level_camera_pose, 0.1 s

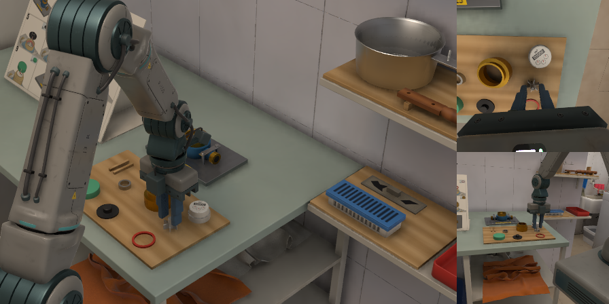R -98 948 1152, 0 100 -1, 76 -1 -65, 24. Base. Camera 1786, 1 57 82, 100 -2 0
R476737538500600499576499435024 B500500500

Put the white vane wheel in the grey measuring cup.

R476737538500600500576500435006
